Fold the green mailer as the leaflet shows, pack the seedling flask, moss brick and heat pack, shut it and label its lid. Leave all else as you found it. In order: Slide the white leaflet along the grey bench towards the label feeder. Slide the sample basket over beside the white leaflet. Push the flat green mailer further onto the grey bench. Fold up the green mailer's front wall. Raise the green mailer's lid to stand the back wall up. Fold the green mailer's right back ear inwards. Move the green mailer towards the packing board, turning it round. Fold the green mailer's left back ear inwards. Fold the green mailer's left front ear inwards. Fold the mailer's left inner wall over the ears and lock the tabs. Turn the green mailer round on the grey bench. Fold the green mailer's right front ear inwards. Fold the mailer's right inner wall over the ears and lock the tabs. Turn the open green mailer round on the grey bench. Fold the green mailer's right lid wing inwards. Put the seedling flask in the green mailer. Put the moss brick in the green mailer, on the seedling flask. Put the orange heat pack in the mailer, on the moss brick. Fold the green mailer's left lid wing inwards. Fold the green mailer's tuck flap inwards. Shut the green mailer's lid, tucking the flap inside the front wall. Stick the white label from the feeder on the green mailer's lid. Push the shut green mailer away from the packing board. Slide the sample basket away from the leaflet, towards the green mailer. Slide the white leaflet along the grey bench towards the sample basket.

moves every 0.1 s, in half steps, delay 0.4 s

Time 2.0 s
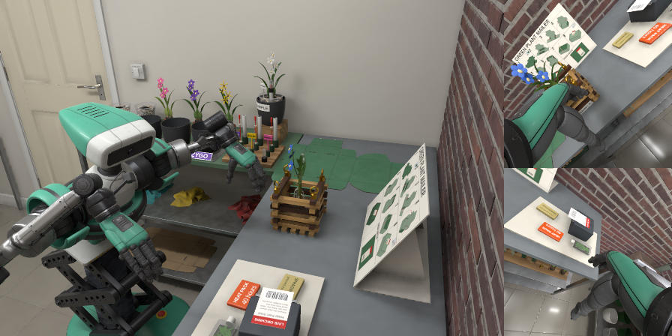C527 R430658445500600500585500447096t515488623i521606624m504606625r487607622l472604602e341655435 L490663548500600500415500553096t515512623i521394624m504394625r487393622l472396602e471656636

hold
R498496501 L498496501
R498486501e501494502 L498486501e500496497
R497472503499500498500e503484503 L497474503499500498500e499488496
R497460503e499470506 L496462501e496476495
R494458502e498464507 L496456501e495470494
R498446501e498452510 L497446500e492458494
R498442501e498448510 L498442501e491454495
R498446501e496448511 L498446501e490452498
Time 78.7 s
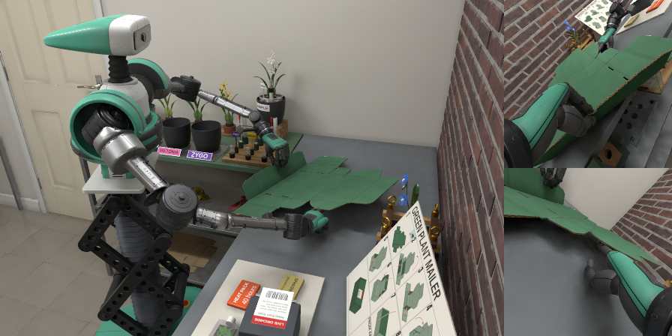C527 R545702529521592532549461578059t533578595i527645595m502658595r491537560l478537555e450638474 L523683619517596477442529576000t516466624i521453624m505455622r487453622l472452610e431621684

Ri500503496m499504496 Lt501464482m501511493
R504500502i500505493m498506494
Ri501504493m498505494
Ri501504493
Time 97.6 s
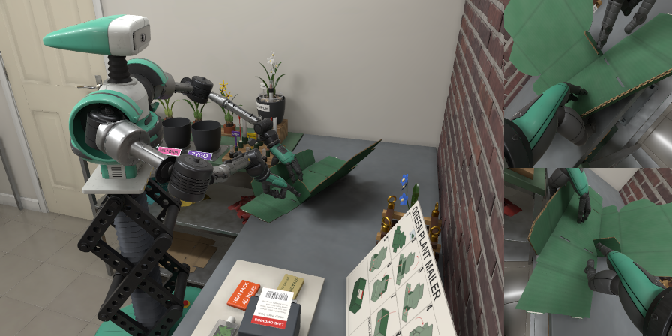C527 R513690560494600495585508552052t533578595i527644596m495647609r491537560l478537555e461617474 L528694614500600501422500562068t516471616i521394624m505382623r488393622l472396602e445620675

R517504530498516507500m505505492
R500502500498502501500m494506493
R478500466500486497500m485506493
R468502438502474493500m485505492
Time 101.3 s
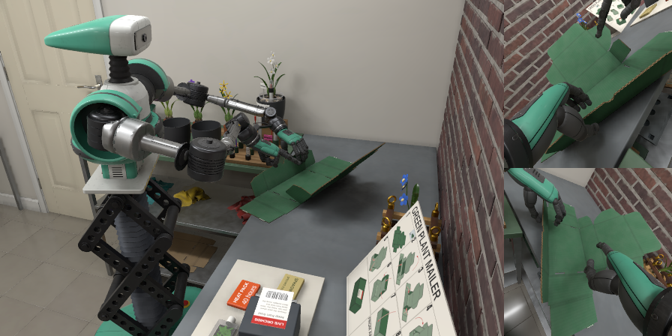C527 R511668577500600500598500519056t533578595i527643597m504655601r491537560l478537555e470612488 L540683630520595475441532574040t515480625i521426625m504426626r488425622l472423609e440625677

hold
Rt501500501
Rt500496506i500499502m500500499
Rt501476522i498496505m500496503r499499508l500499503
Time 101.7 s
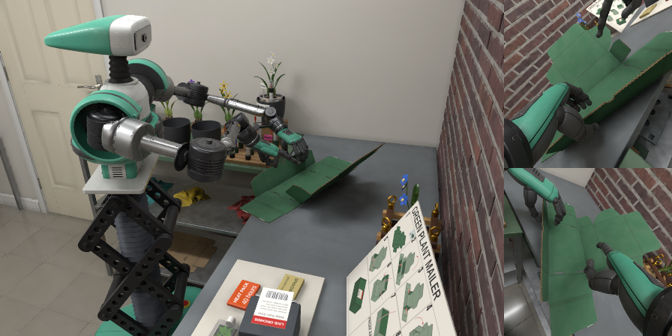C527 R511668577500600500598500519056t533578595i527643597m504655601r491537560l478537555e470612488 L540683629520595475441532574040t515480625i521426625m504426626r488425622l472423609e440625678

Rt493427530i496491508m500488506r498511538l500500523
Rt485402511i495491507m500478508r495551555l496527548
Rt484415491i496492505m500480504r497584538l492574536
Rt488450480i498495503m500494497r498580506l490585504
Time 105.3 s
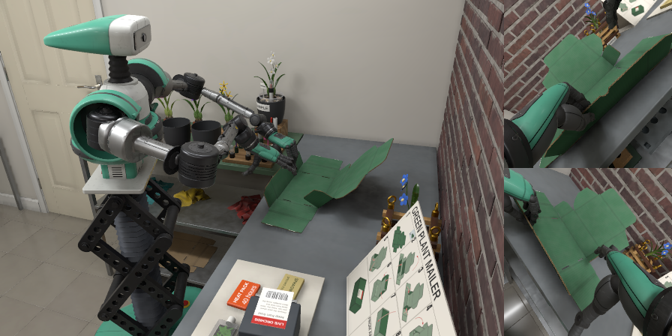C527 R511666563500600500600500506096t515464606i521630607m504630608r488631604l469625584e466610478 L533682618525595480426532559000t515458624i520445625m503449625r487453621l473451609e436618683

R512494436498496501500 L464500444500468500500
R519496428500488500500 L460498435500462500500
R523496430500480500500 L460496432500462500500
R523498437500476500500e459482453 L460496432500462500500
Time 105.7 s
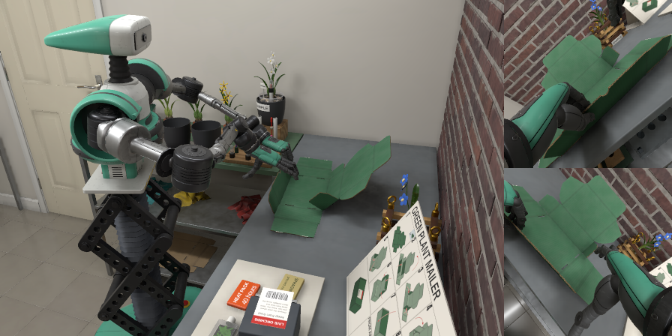C527 R512665554500600500600500500096t515464606i521630607m504630608r488631604l469625584e463610473 L528682611527595483419532549000t515458624i520445625m503449625r487453621l473451609e433622683

R526498443499474498500 L460498432500462500500
R525498446499474498500 L460498432500462500500
R525500446500474500500 L458500433500462500500
R524498447500474500500 L461502439501466502500t504461476m502514492r502506497
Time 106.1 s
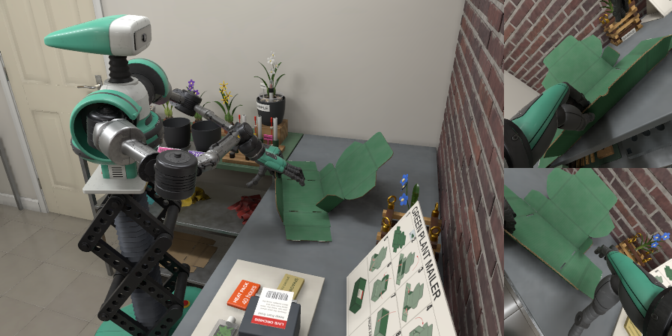C527 R516664541500600500599500510096t515464606i521630607m504630608r488631604l469625584e455608462 L520682598531595490409532527000t515458624i520445625m503449625r487452621l473451609e431634678

R524498447500476500500 L467506447501472502500i499522489r502509496l500501499
R516498463500482500500 L481508467501482502500
R507500484 L491504486m498512493r501504498
hold
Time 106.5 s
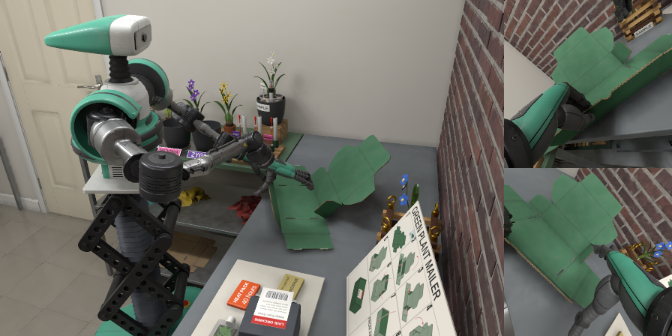C527 R521664530500600500596501529096t515464606i521630607m504630608r488631604l469625584e448606455 L512682585533595498405533502000t514459624i520447625m503448626r487450622l473450610e433648665

hold
hold
hold
R499500498 L502500499 B500499501
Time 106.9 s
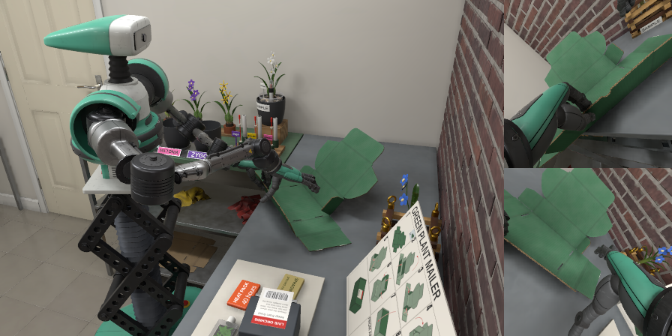C527 R523664523499600500592501539096t515464606i521630607m504630608r488631604l469625584e444605452 L509683580532595502406532492000t516459624i522446625m506449625r488452621l473451609e435654655

R499500496500502500500 L503500497500502500500 B499499503
L503500495 B498498506
R499498493500504500500 L505498493500504500500 B498497508
R498498491500504500500 L505498493 B498496509
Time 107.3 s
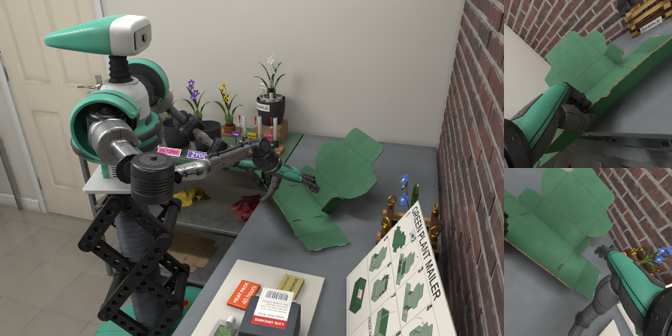C527 R523664524499600500592501538096t515464606i521630607m504630608r488631604l469625584e444605452 L509683580532595502406532492000t516459624i522446625m504449625r488452622l473451609e435654655

R497500487500504500500 L508498491500504500500 B498496511
R499500486500504500500 L508500488500506500500 B497495513
R499500486500506500500 L508500488500506500500 B496494515
R497500484500508500500 L508500488500506500500 B496493516
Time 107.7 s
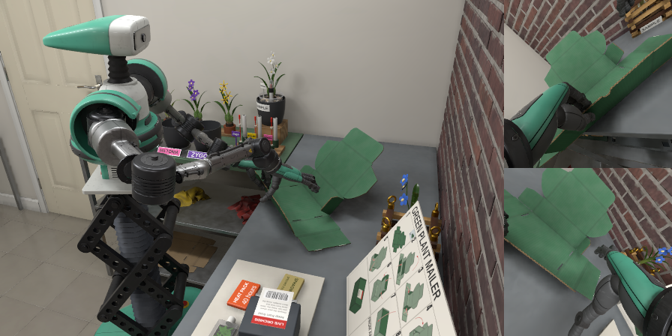C527 R523664524500600500592501538096t515464606i521630607m504630608r488631604l469625584e445605452 L509683580532595502406532492000t516459624i522446625m504449625r488452622l473451609e433654654

R496500483500508500500 L510498484500508500500 B496493518
R498498481502508499500 L513498484500508500500 B495493519
R499500480500508500500 L514500486500508500500 B495492520
R496498480500508500500 L513500484499508498500 B495492521
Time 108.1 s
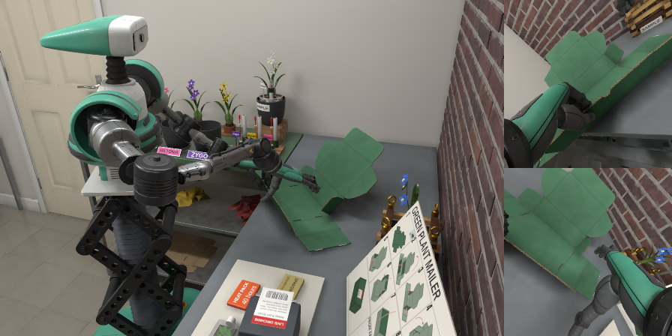C527 R524664524499600500592501538096t515464606i521630607m504630608r488631604l469625584e446605450 L509683580532595502406532492000t516459624i522446625m504449625r488452622l473451609e430654653

R495498478500508500500 L513500481500510500500 B495491523
R497500474500510500500 L515500480500510500500 B494491524
R497500474500510500500 L516500482500510500500e517492496 B494490525
R495498475500510500500 L515498480500510500500t502461476i497524487m501513493r500505497 B494490525
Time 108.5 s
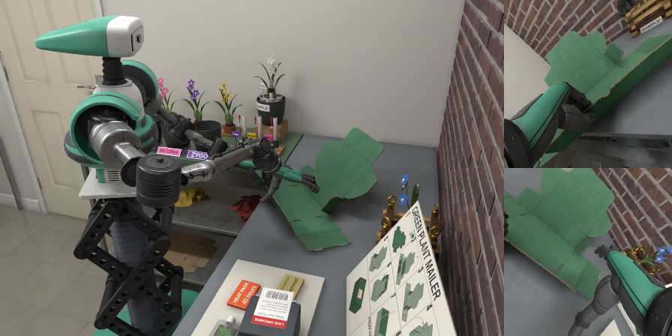C527 R523664524500600500593500538096t515464606i521630607m504630608r488631604l469625584e448605448 L509683580532595502406532492000t516459624i522446625m504449625r488452622l473451609e426653650

R495498475500510500500 L516498482500510500500 B494490526
R498500476500510500500 L516498479500510500500 B494490526
R498500476500510500500 L516500479500510500500m498512494 B494490526
R495500475500510500500 L515500480500510500500 B494490526
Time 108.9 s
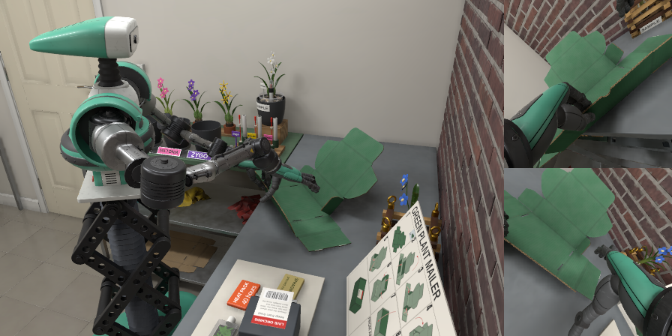C527 R523664524500600500592500538096t515464606i521630607m504630608r488631604l469625584e451604446 L509683580532595502406532492000t516459624i522446625m504449625r488452622l473451609e420653647

R495500475500510500500 L516500482499510498500 B494490526
R495500475500510500500 L516498482499510498500m503513492r502505498 B494490526
R497500474498510501500 L516500482500510500500 B494490525
R495500475498510501500 L515500480500510500500 B494490524
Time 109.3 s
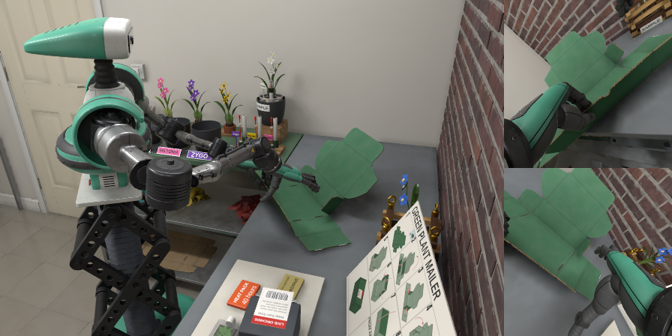C527 R524664524500600500592500538096t515464606i521630607m504630608r488631604l469625584e454604444 L509683580532595503406532492000t516459624i521446625m504449625r487452621l473451609e415652643

R497500477500508500500 L515500483500508500500 B494490523
R496500480500508500500 L515498483500508500500 B494491523
R498498478500508500500 L513498484500508500500t501461476m501512493 B495492522
R498498481500508500500 L513498484500508500500 B495492521
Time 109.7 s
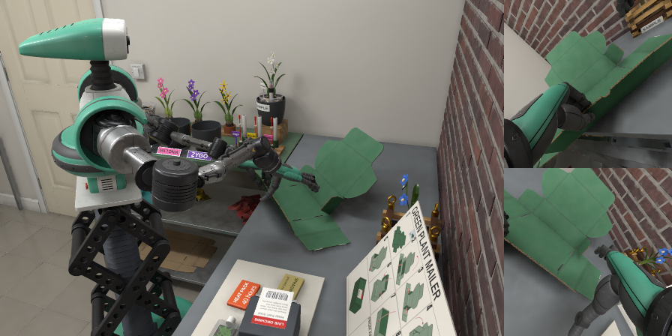C527 R524664524500600500592500538096t515464606i521630607m504630608r488631604l469625584e458604442 L509683581532595503406532492000t515459624i521446625m504449625r488452621l473451609e410651639

R499500483500508500500 L513500487500508500500 B495492519
R499500483500508500500 L511500486500508500500 B495493517
R497500484500506500500 L510500487500506500500 B496494516
R497500487500506500500 L507498489499504498500 B497495514
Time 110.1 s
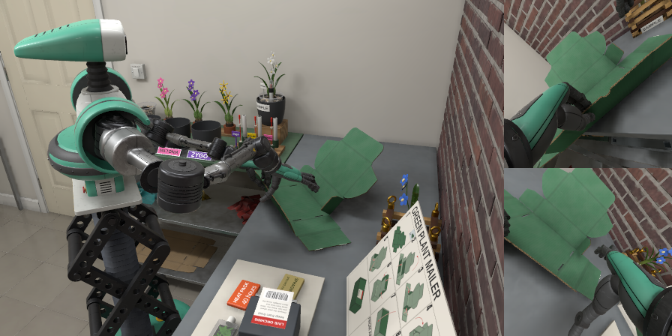C527 R523664524500600500592500539096t515464606i521630607m504630608r488631604l469625584e461603440 L508683581532595503406532491000t516459624i521446625m505449625r488452621l473451609e406650634

R498500488 L506500492497504500500 B497495513
R500500490500504500500 L508500494498504501500 B498496511
R499498493 L506500495500504500500 B498496509
R498498494500502500500 L503498495 B498497507
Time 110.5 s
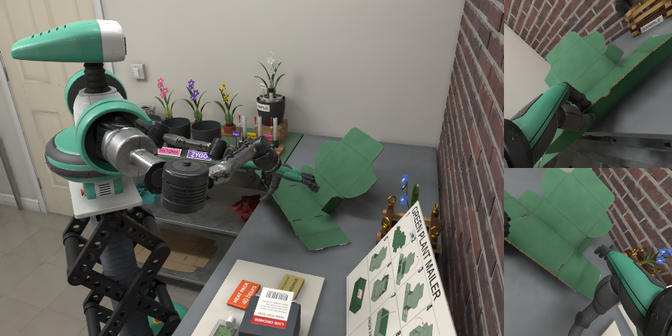C527 R523664525500600500592500539096t515464606i521630607m504630608r488631604l469625584e464603439 L508683580532595503406532492000t516459624i521446625m506449625r488452621l473451609e403650631

R499500496500502500500 L502500496500502500500 B498498505
hold
hold
L501500502
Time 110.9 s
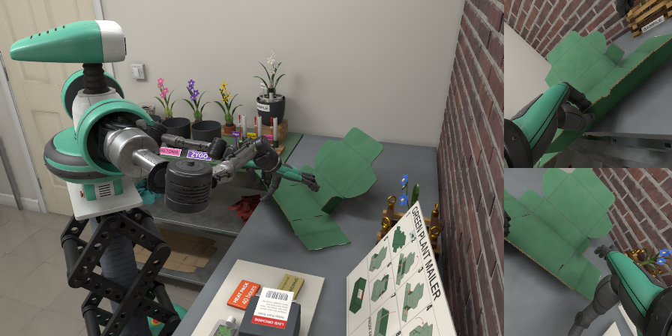C527 R524664525500600500592500539096t515464606i521630607m504630608r488631604l469625584e466602438 L508683581532595503406532491000t516459624i521446625m506449625r488452621l473451609e401650628

hold
hold
hold
R534506503510496512500 L492496465500488500500
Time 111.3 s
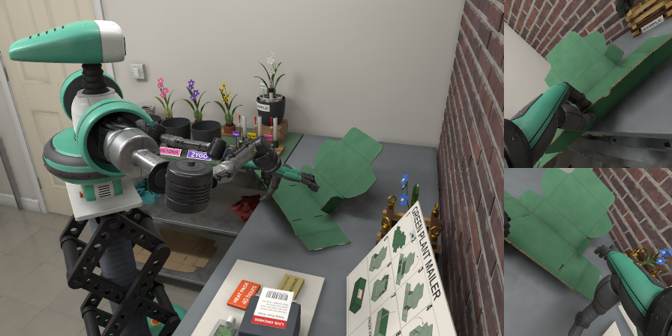C527 R523664525500600500592500539096t515464606i521630607m504630608r488631604l469625584e466602438 L508683581532595503406532491000t516459624i521446625m506449625r488452621l473451609e400649628

R567514510519492523500 L486494432500478500500
R590518512526490528500 L481494404500470500500
R591518511528490528500 L484496402500468500500
R593518512528490528500 L481498401500468500500e534514405
R591518513527492527500 L479498408500472500500e540498416
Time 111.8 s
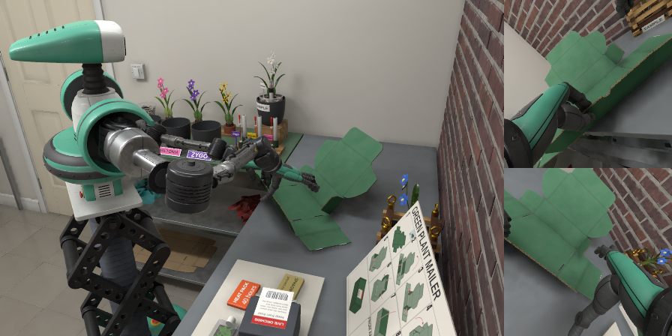C527 R525665525497600502592502540096t515464606i521630607m504630608r488631604l469625584e467603438 L508683579532595504406532489000t516459624i521446625m506449625r488452621l472451609e401650626

R584518514524492527500 L482498421500476500500e542482435
R577516512522492524500 L486498432500478500500e544474446
R554512510517494517500 L488500440500482500500e540472451
R525508505509498508500 L488506448500484500500e533476455
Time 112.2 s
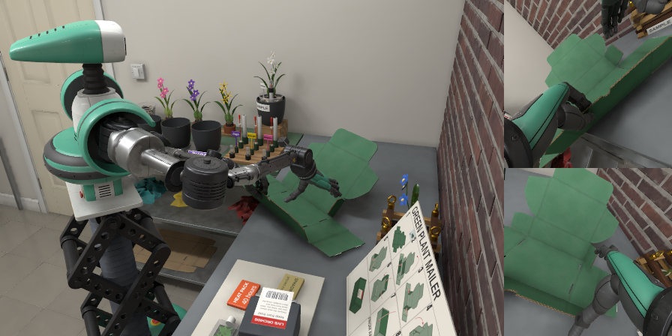C527 R542668528475595519587513548096t515464606i521630607m504630608r488631604l469625584e474606447 L504682560531595510410532469000t516459624i521446625m506449625r488452621l473451609e407655608

L491504464498490501500e522482467
hold
L496500495
hold
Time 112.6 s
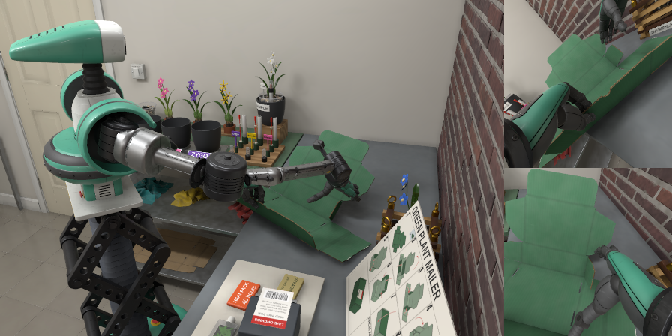C527 R556671532458585531581520556096t515464606i521630607m504630608r488631604l469625584e483612465 L501682546529594515417533455000t516459624i521446625m506449625r488452621l473451609e415651596

L501500502500500500500
hold
hold
L499504498
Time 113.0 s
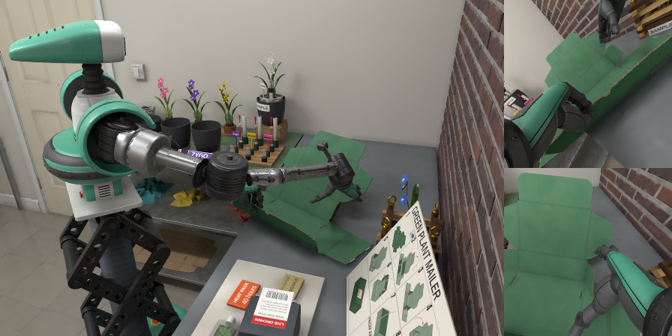C527 R557671532458585532581519556096t515464606i521630607m504630608r488631604l469625584e484613466 L500683541528595516419532451000t516459624i521446625m506449625r488452621l473451609e418649592

R500498500 L499510498e505494503
hold
hold
hold
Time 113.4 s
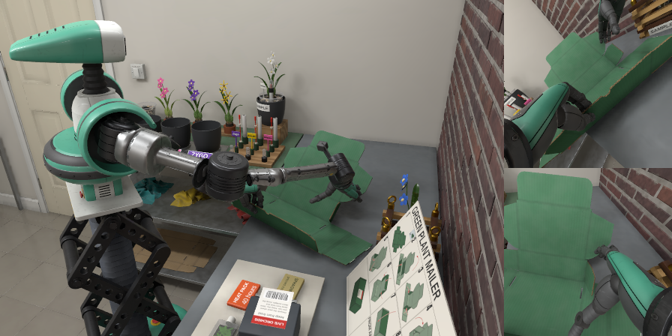C527 R557672532458585532581519556096t515464606i521630607m504630608r488631604l469625584e484613466 L500683541528595516419532451000t516459624i521446625m506449625r488452621l473451609e418649592

L501506502
L500512500
L498512501
hold
